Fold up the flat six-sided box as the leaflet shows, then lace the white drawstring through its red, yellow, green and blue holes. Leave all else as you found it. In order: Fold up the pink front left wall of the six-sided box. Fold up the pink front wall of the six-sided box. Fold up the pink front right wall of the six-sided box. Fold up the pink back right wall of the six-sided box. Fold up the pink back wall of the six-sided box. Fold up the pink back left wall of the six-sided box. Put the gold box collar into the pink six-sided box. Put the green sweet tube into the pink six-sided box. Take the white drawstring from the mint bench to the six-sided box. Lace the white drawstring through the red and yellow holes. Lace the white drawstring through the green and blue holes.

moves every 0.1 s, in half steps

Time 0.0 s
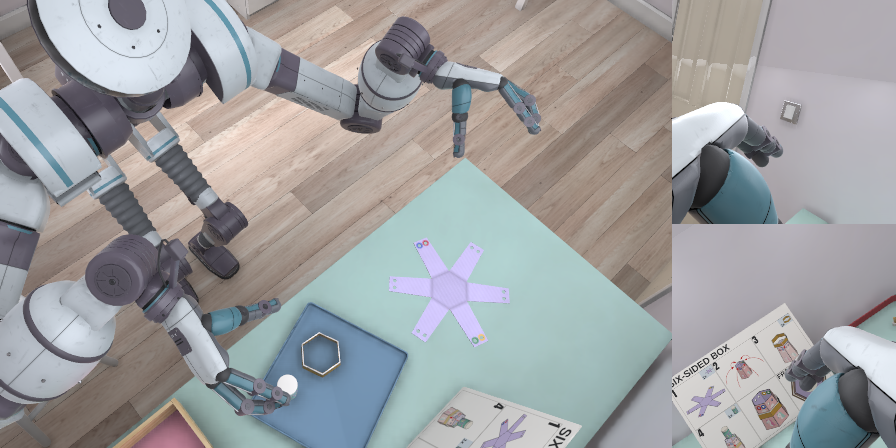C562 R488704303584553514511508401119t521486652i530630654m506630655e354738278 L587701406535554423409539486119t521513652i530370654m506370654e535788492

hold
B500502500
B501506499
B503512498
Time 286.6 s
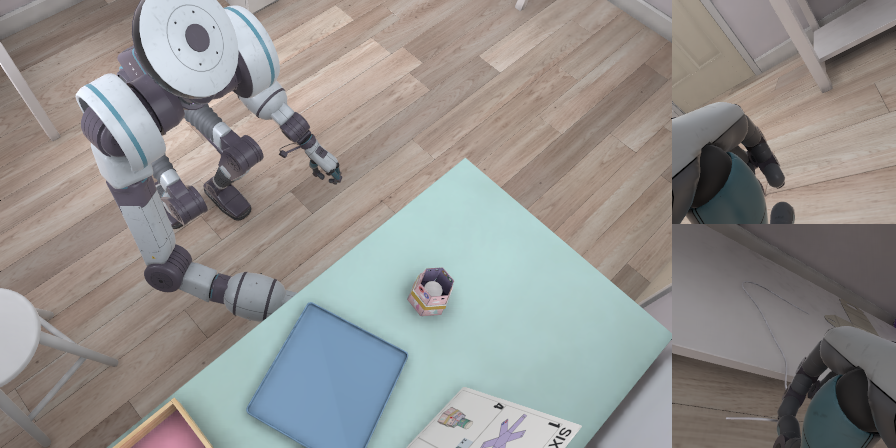C562 R515951360501600495533495406000t524550634i529564635m509556579e395884413 L515932530515599492412517545007t524461633i526422635m509446593e406843615

B433500500
B437500501
B443500501
B449500500
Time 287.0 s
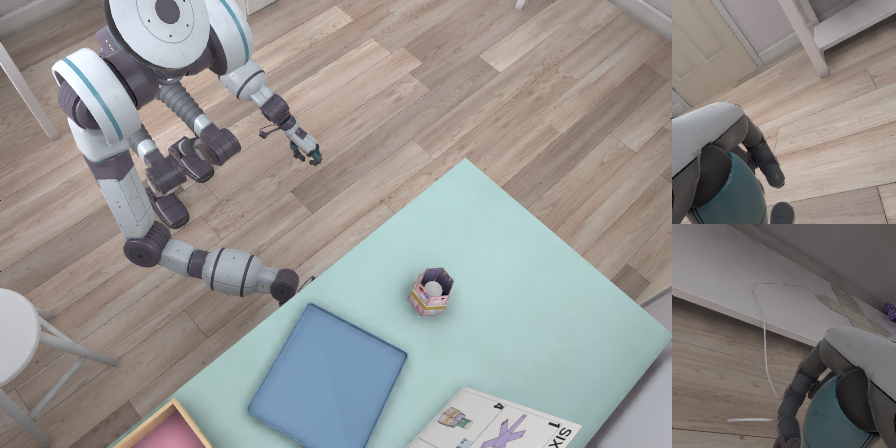C562 R497951380501600495533495406000t524550634i529564635m509556579e376884433 L497932549515598492412517545007t524461633i526422635m509446593e387843635

B455500500
B463500500
B472500500
B482500500
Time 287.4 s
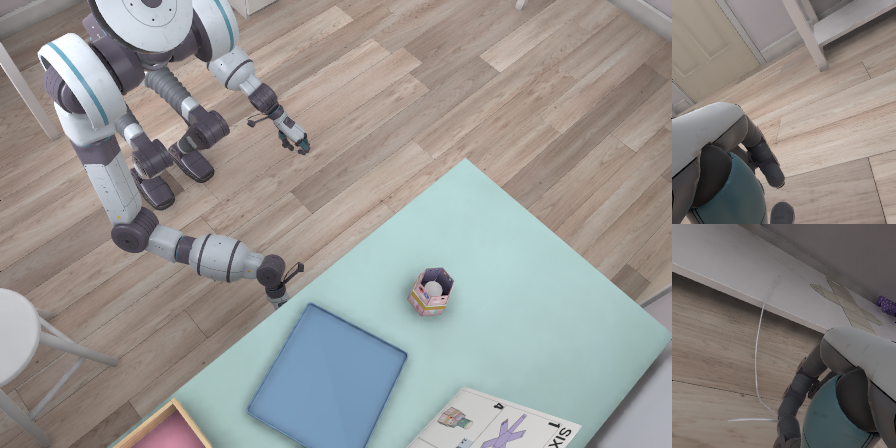C562 R487951391501600495533495406000t524550634i529564635m509556579e365884444 L487932560515598492412517545007t524461633i526422635m509446593e376843647

B491500500
hold
hold
hold
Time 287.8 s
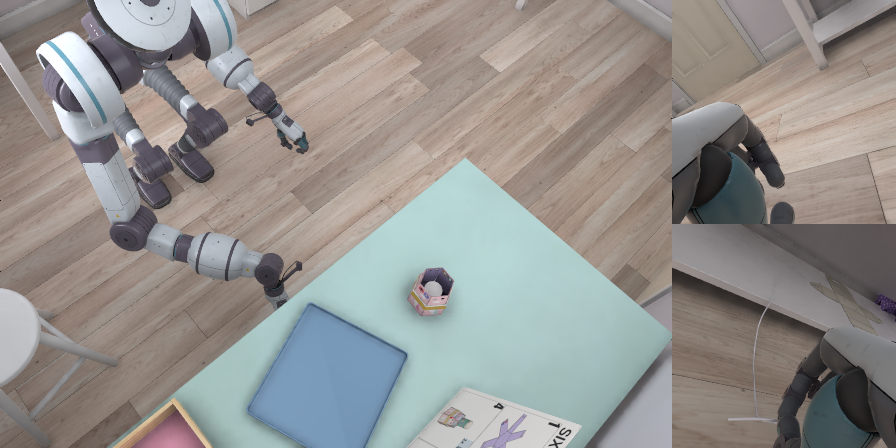C562 R486951391501600495533495406000t524550634i529564635m509556579e363884446 L486933561515599492412517545007t524461633i526422635m509446593e374843648

hold
hold
hold
hold
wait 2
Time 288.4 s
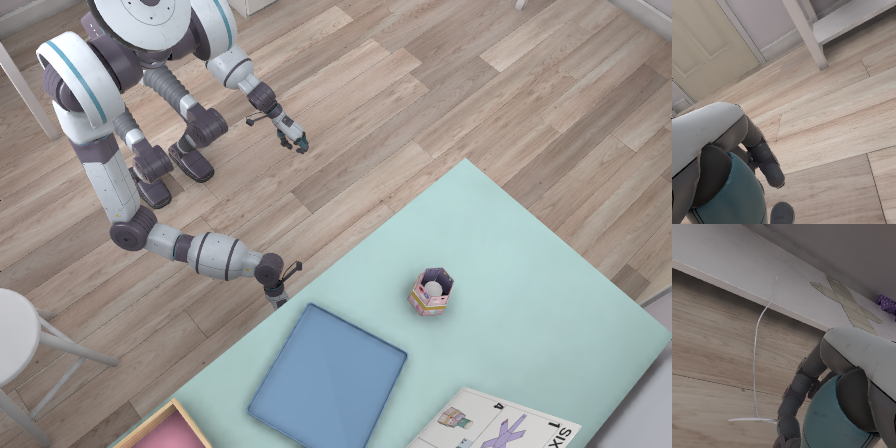C562 R486951391501600495533495406000t524550634i529564635m509556579e363884446 L486932561515599492412517545007t524461633i526422635m509446593e374843649

R500496500e503500510 L500496500
R500488500e506500526 L500488500e496494498
R500480502e506496532 L500480500e492488496
R500470500e508486532 L500472500e492482498
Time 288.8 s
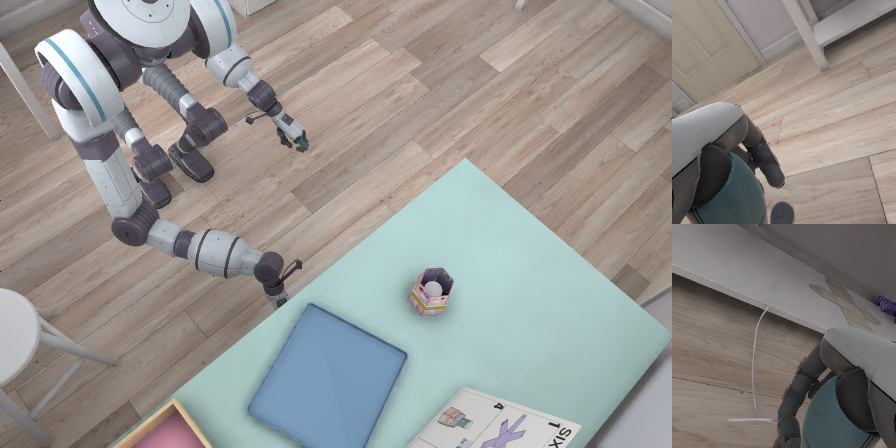C562 R486948392501600495533495406000t524550634i529564635m509556579e364883450 L486929561515599492412517545007t524461633i526422635m509446593e373842648

R500460498e508476532 L500462500e494474500
R502450500e510470531 L500452500e494470502
R502442500e508468530 L500444498e492468502
R500444500498500500500e507464524 L500446498e494468502
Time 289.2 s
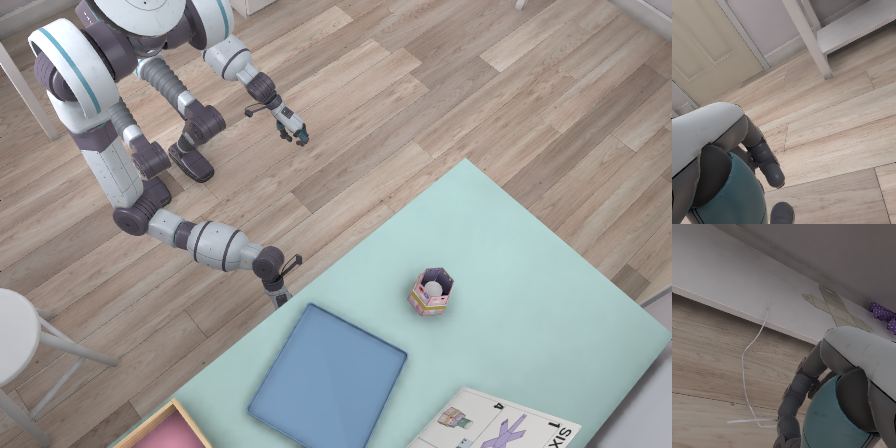C562 R486936391502600495533495406000t524550633i529564635m509556579e366878456 L486918560515598492412517545007t524461633i526422635m509446593e372836649

R500452500e507460520 L500454500e496468502
R500458498e507456518 L502458500e496470502
R502456498e509454517 L502458498e496470500
R502454500e509452517 L502456498498500498500e496468500
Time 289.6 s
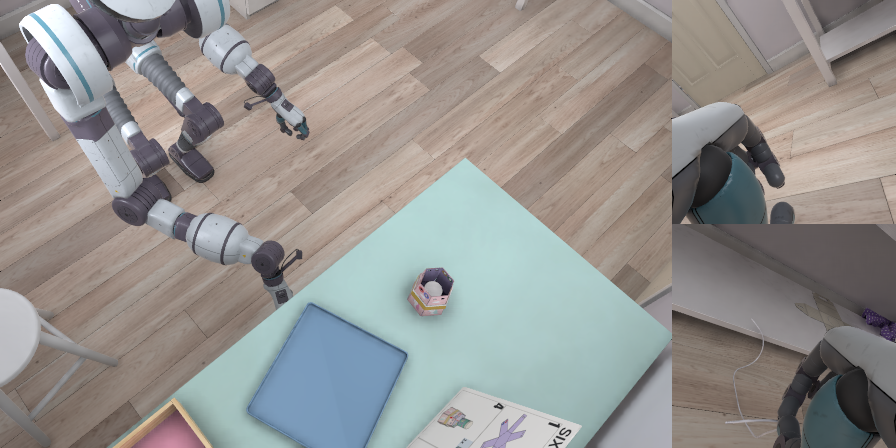C562 R486926391502600495533495406000t524550633i529564635m509556579e367868460 L486909560515598492412518545007t524461633i526422635m509446593e371829649

R502454500e507452518 L500456500e496466502
R500458500e505452516 L500458500500500500500e496468500
R500456500e505452514 L500456500e498468500
R500458500e505452514 L500458500e498468500
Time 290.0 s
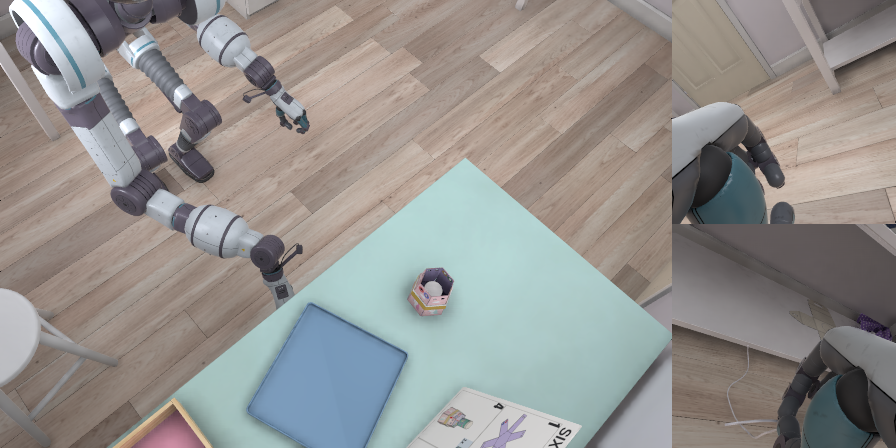C562 R486917391502600495533495406000t524550633i529564635m509556579e369858464 L486899560516598491412518545007t524461633i526422635m509446593e371822649

R500460500e507452514 L500460500e498468500
R500462500e505450514 L500462498e498470498
R500458498e507450514 L500458498e498468500
R500458500e507450512 L500460500e498468500
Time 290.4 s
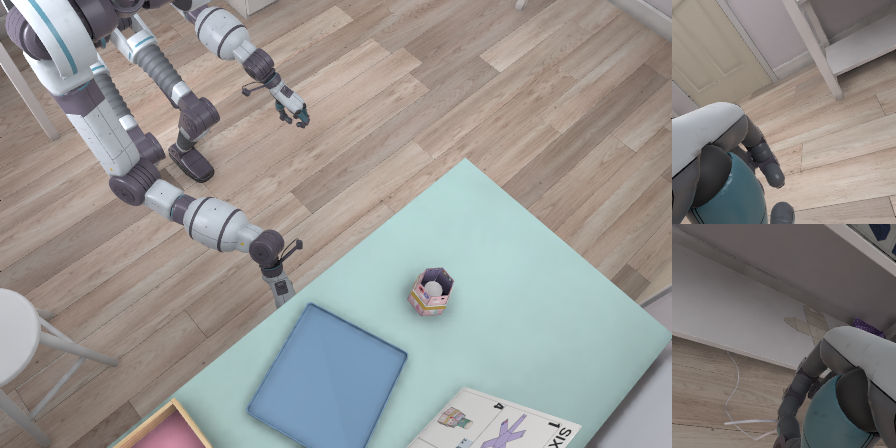C562 R486908391502600495533495406000t524550633i529564635m509556579e371847466 L486891560516598491412518545007t524461633i526422635m509446593e370815649

R502458500e505450512 L500460500e498468500
R500462500e505452512 L500462500e498468498
R500462500e505452512 L500460500e498468500
R500462502e505452514 L500460502e498468500
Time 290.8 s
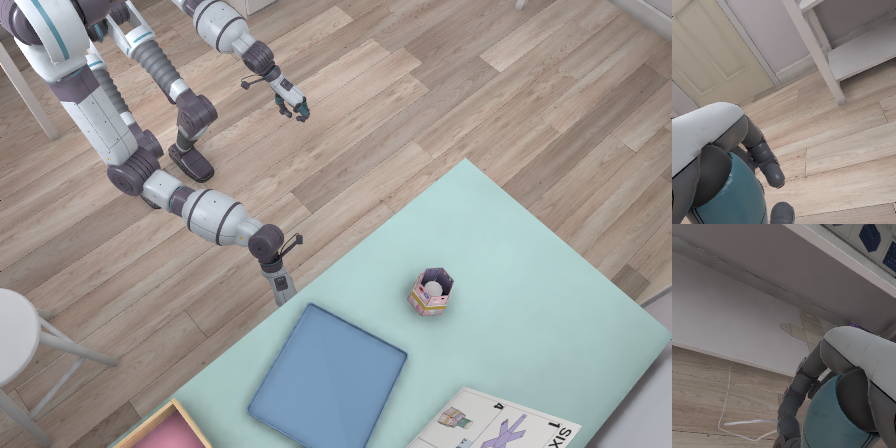C562 R486901391502600495533495406000t524550633i529564635m509556579e372837469 L486883560516598491412518545007t524461633i526422635m509446593e370808649

R500462500e507452512 L500460500e498468498
R500462500e505454512 L500462500e498468498
R500462500e505454512 L500460500e498468498
R498462502e507454514 L500460500e496466500
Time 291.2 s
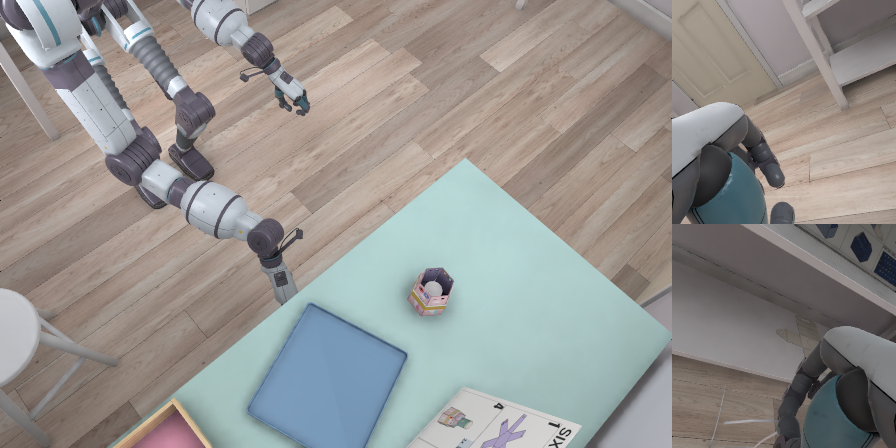C562 R486891391502600495533494406000t524550633i529564635m509556579e373827471 L486874560516598491412518545007t524461633i526422635m509446593e369801649

R498462502e507454516 L500460500e498466498
R500464502e509454515 L498462500e496468498
R500468500e509456513 L498466502e496468496
R498476500e509458512 L500474502e498472494
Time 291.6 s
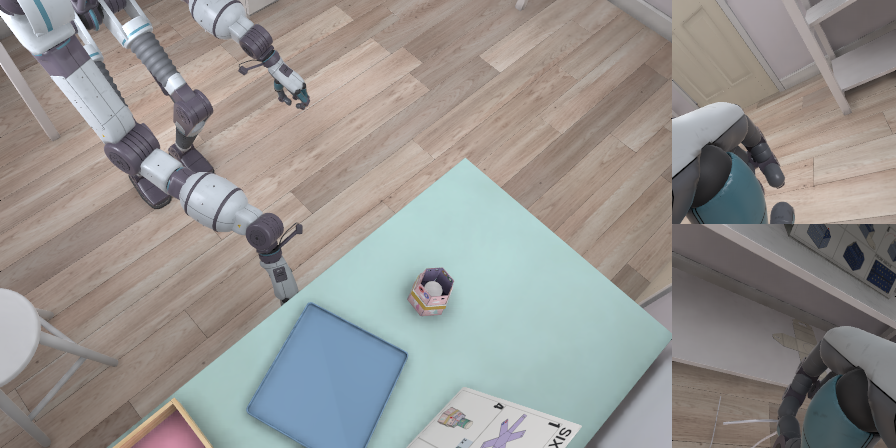C562 R486884391501600495533495406000t524550633i529564635m509556579e375817474 L486866560516598491412518545007t524461633i526422635m509446593e368794649

R498486502e509472513 L500484502e498482496
Re507490514 L498494500502500502500e498494496
L498498500
L500496498500500500500
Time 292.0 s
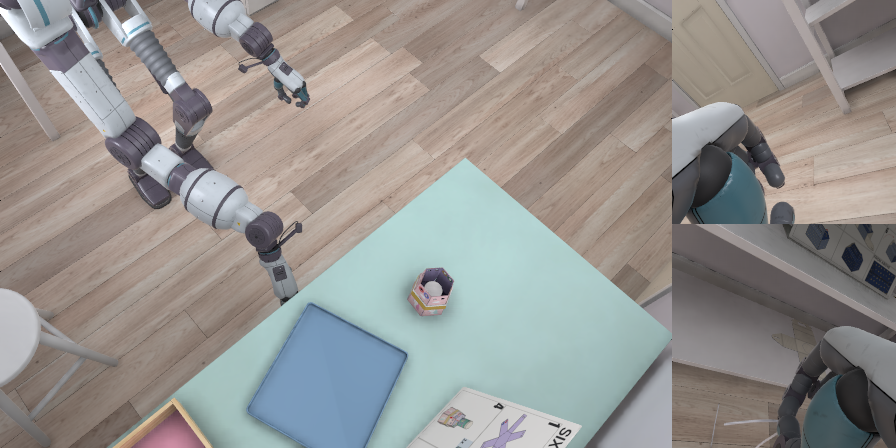C562 R486883391501600495533495406000t524550633i529564635m509556579e376814477 L486865561515599492412517545007t524461633i526422635m509446593e368792648

L500498500
hold
hold
hold
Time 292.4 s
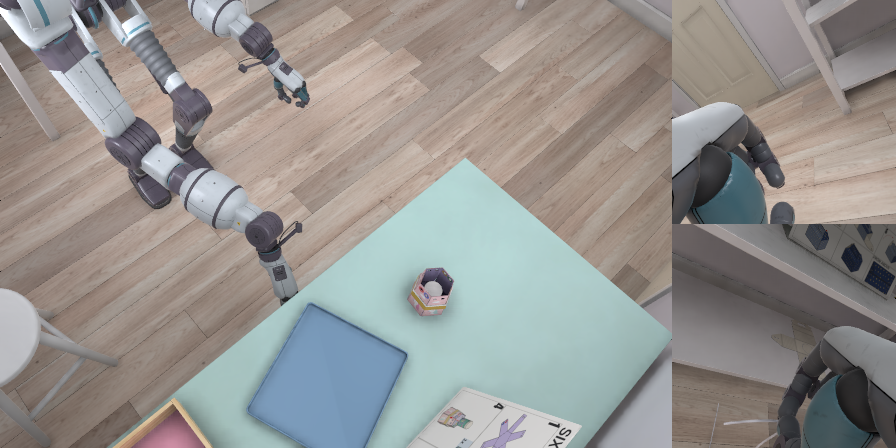C562 R486883391501600495533494406000t524550633i529564635m509556579e376814476 L486865561515599492412517545007t524461633i526422635m509446593e367792648

hold
hold
hold
R500498500 L500498500
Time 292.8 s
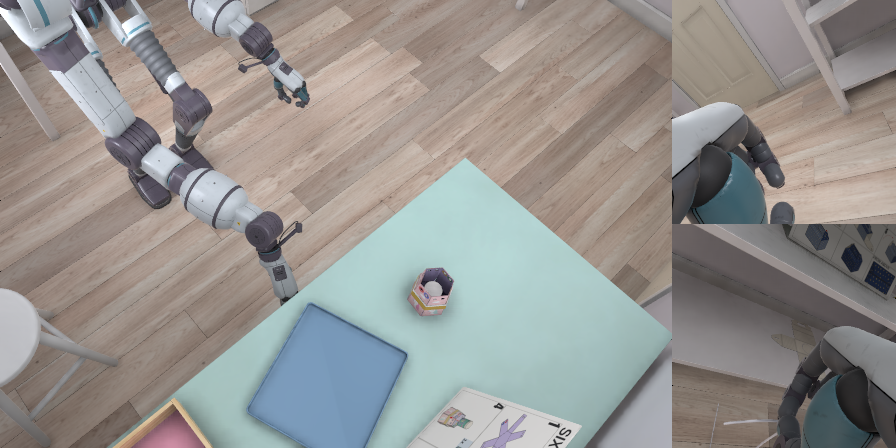C562 R486883391501600495533494406000t524550633i529564635m509556579e376814476 L486865561515599492412517545007t524461633i526422635m509446593e367792648

R500492500e504492506 L502492498e500496498
R500482498e509482512 L502484498e498488498
R502470498e511472511 L502474500e498480498
R502464500e509466510 L500466500e496474498
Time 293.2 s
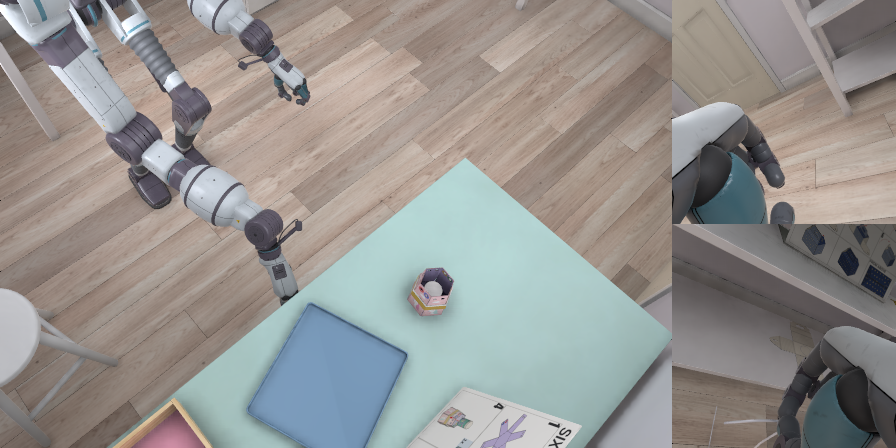C562 R486878391502600495533495406000t524550633i529564635m509556579e378810478 L486860561515598492412517545007t524461633i526422635m509446593e367790648

R502456500e509460510 L500458498e498468498
R500450498e507456510 L502452498e498466500
R502446498e507456510 L502448500e498464502
R502448500e506458508 L500450500500500500500e498464502
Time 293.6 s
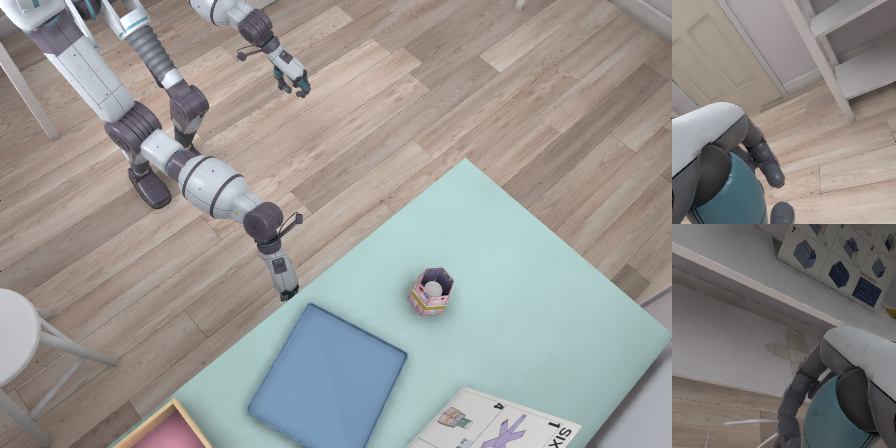C562 R486867391502600495533494406000t524550633i529564635m509556579e379801480 L486850560515598492412517545007t524461633i526422635m509446593e367783647

R502454500e504458506 L500456500e498464502
R500458500e504458506 L502458498e498466500
R500462500e504456504 L502460498e498466498
R502458498e504456504 L502458500e498464498
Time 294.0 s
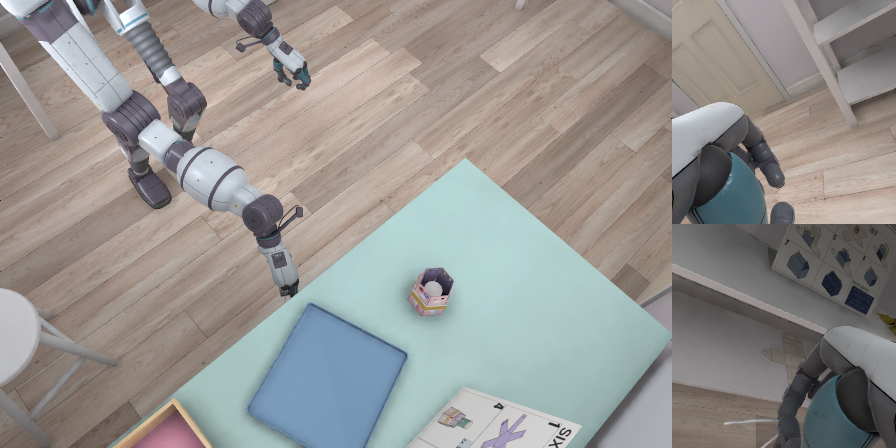C562 R486858391502600495533494406000t524550633i529564635m509556579e380792481 L486841560515598492412517545007t524461633i526422635m509446593e367775647

R502454498e504456504 L502456500e498464500
R500456498e502456504 L500458500498500498500e498464500
R500460498500500500500e502456502 L500460500e498464500
R502456498e502456504 L502456498500500500500e500466498
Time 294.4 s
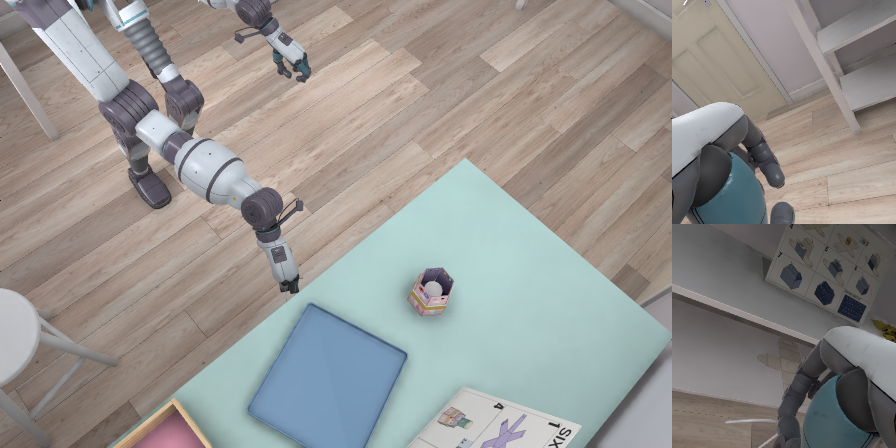C562 R487849390502600495533494406000t524550633i529564635m509556579e381783482 L487832560516598491413519545007t524461633i526422635m509446593e366768648

R502454500e502454504 L502456498e502468498
R502456500e502452502 L502458498e500466498
R502458500e504450502 L500462500e498464498
R502454498e504448502 L500458500e498464498
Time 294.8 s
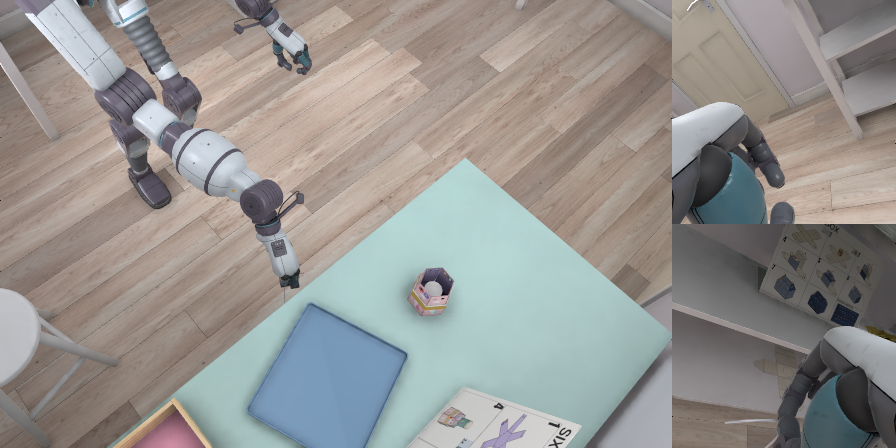C562 R487839390502600494533494406000t524550633i529564635m509556579e382772482 L487823560516598491412518545007t524461633i526422635m509446593e366761647

R500456498500500500500e502448502 L502458498e498464498
R502456498e502446502 L502456498e500464498
R502454500e504444502 L500456500500500500500e498464498
R502456500e502444502 L500458500e496464498
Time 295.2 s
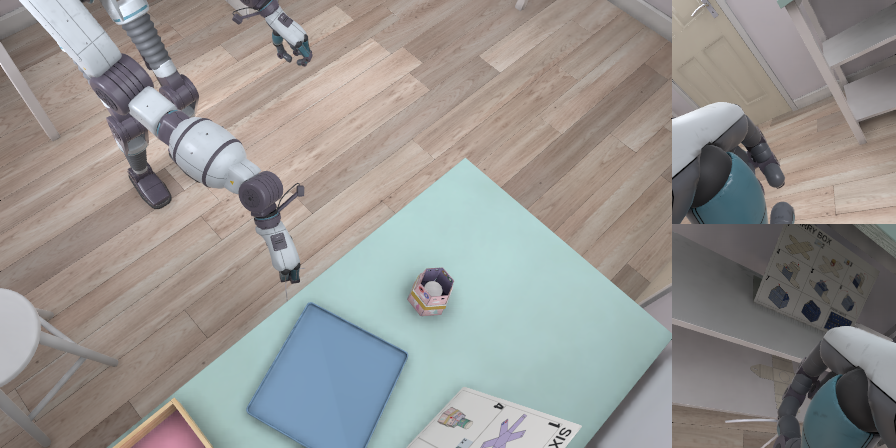C562 R487829390502600494533494406000t524550633i529564635m509556579e382761482 L487813559516598491412519545007t524461633i526422635m509446593e366753647

R500458498e502444500 L502460498e498466498
R500458498500500500500e502442500 L502458498e498468498
R500456500e502440500 L500458500500500500500e496468498
R500460502e502438500 L500460500e496468498
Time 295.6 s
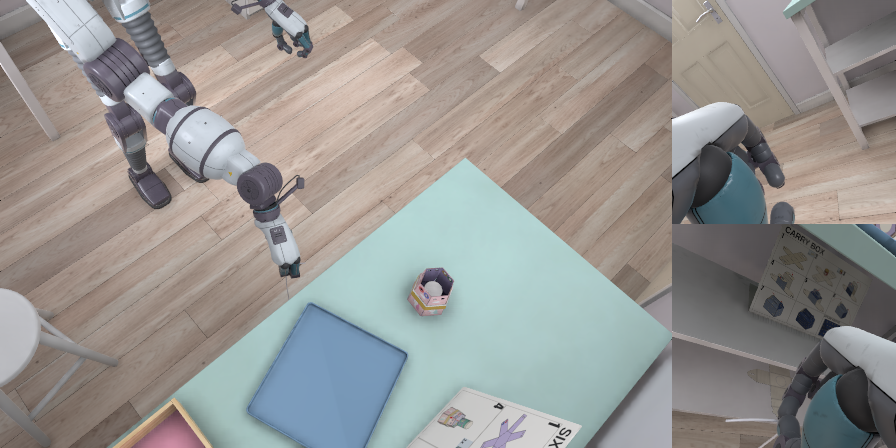C562 R487820390502600494534494406000t524550633i529564635m509556579e383748482 L487804559517598491413519545007t524461633i526422635m509446593e365746646

R498464500e504436498 L498464500e496470498
R498466500e504432498 L498466502e496472500
R496476504e504430496 L496470504e496474500
R494486506e506432494 L494478504e494480500
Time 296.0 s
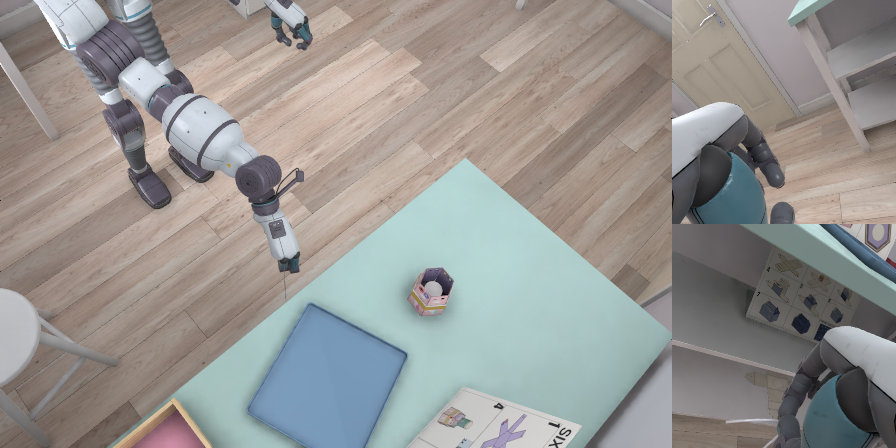C562 R487814390502600494533494406000t524550633i529564635m509556579e384734482 L487797560517598491413519545007t524461633i526422635m509446593e365740646

R492498506502500502500e504454496 L494490504502500502500e496488498
R490510509e500484500 L494500506e498496500
R492514506 L496504504502500502500e498498504
R502496498 Le502502500
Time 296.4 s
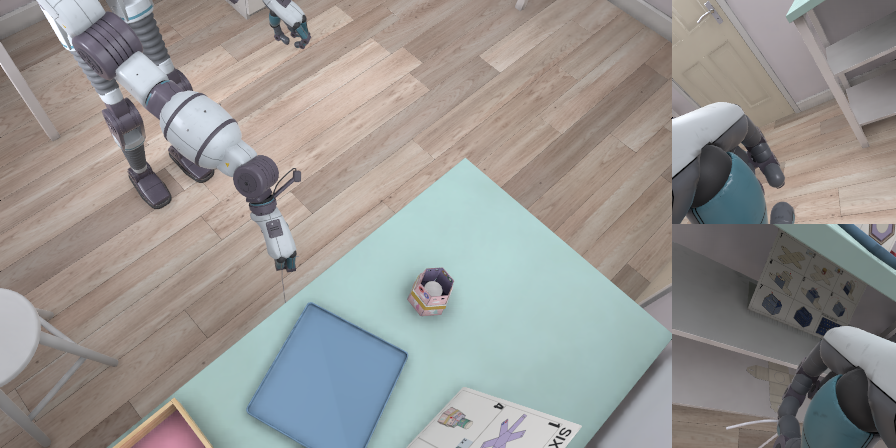C562 R485816392501600495534495406000t524550633i529564635m509556579e384728481 L486797561515599492412517545007t524461633i526422635m509446593e363738646

hold
hold
hold
hold
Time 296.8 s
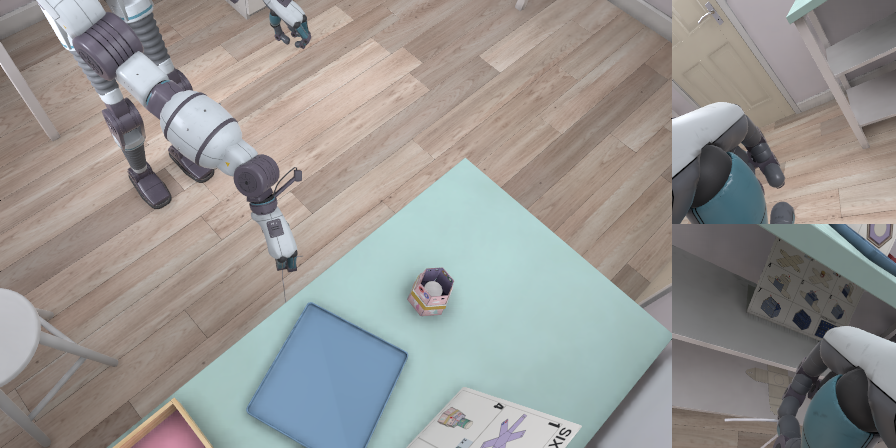C562 R486815391501600495534495406000t524550633i529564635m509556579e384729482 L486797561515599492412517545007t524461633i526422635m509446593e364738646

L500498500
hold
hold
hold
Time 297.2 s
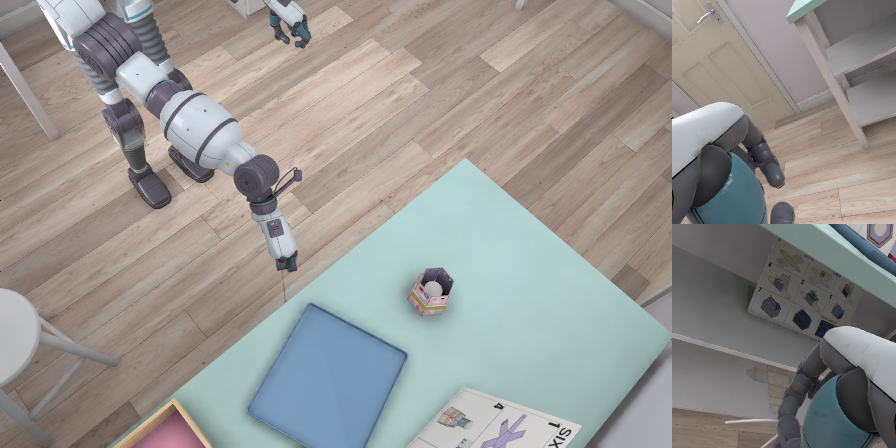C562 R486815392501600495534495406000t524550633i529564635m509556579e384729481 L486797561515599492412517545007t524461633i526422635m509446593e364738646

hold
hold
hold
hold
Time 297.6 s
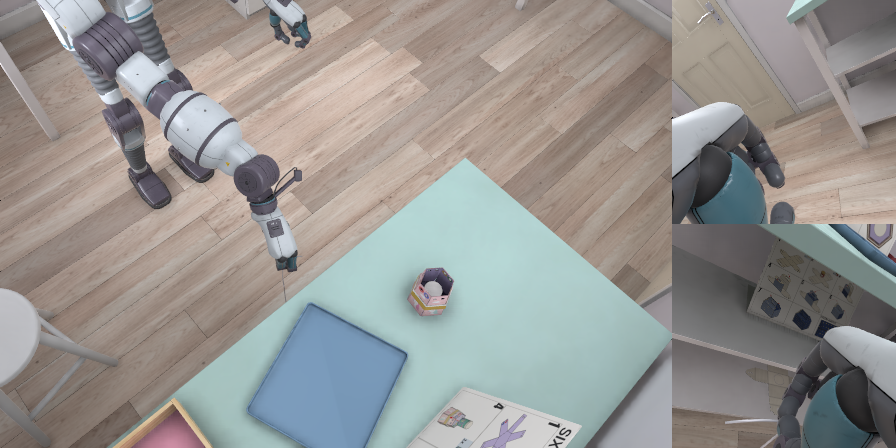C562 R486815391501600495534495406000t524550633i529564635m509556579e384729481 L486797561515598492412517545007t524461633i526422635m509446593e364738646

hold
hold
hold
hold
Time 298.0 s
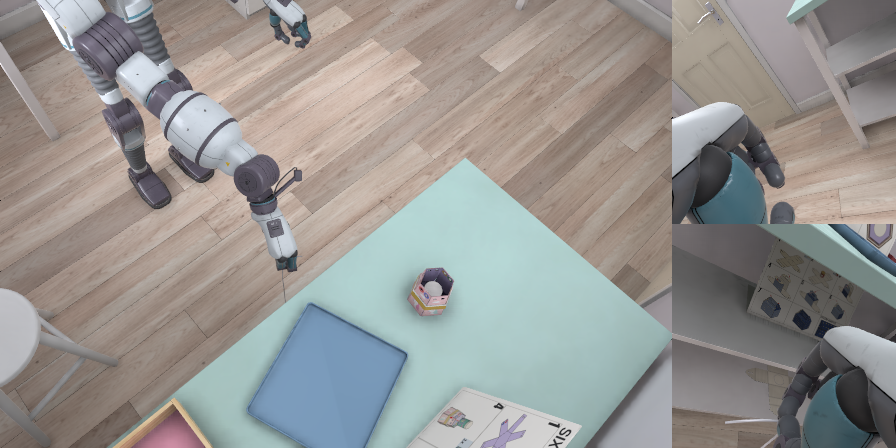C562 R486815391501600495534495406000t524550633i529564635m509556579e384729481 L486797561515598492412517545007t524461633i526422635m509446593e364738646

hold
hold
hold
hold
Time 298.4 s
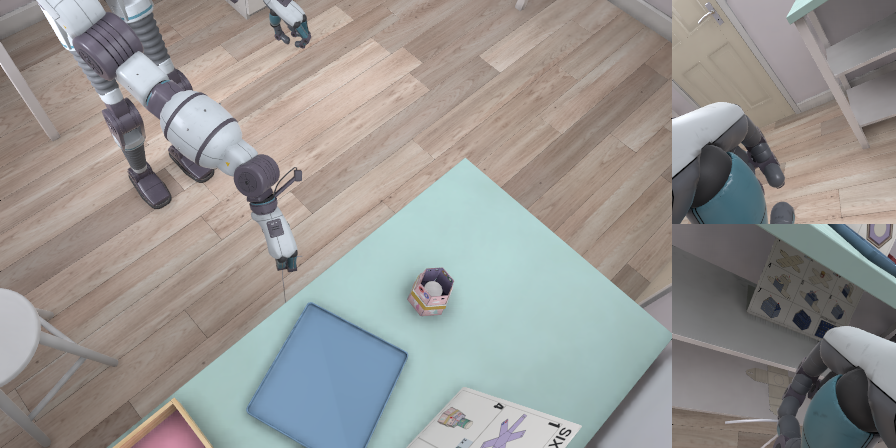C562 R486815391501600495534495406000t524550633i529564635m509556579e384729482 L486797561515598492412517545007t524461633i526422635m509446593e364738646

hold
hold
hold
hold
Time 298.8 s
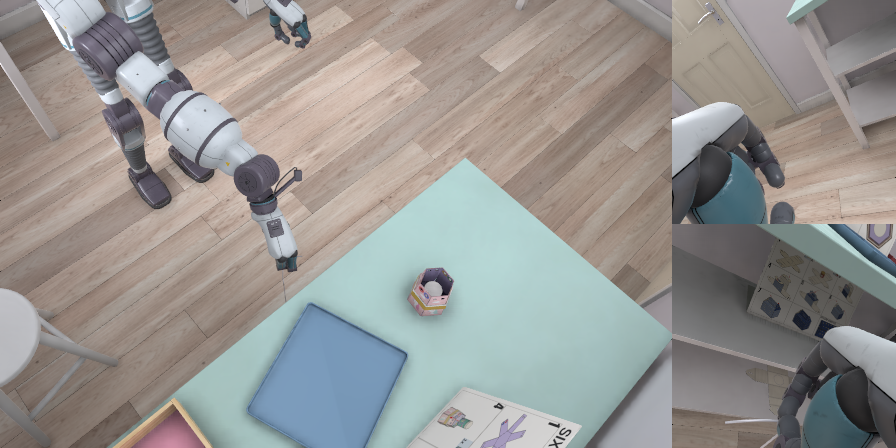C562 R486815391502600495534495406000t524550633i529564635m509556579e384729482 L486797561515598492412517545007t524461633i526422635m509446593e364738646

hold
hold
hold
hold
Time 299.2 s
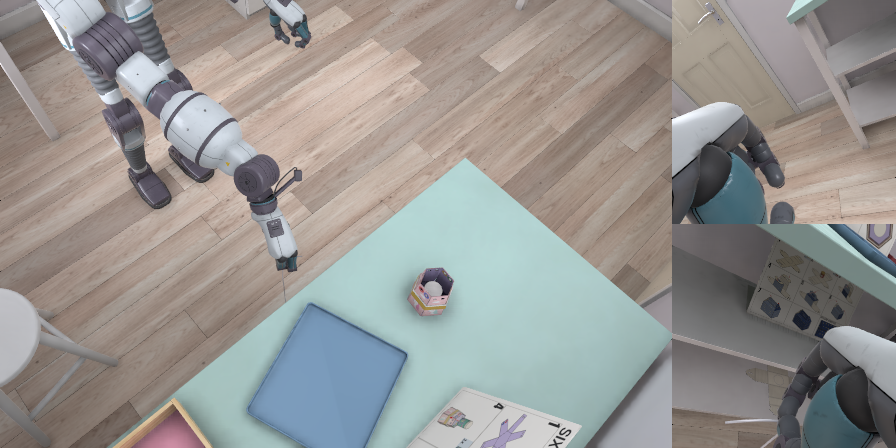C562 R486815391502600495534495406000t524550633i529564635m509556579e384729482 L486797561515598492412517545007t524461633i526422635m509446593e364738646

hold
hold
hold
hold
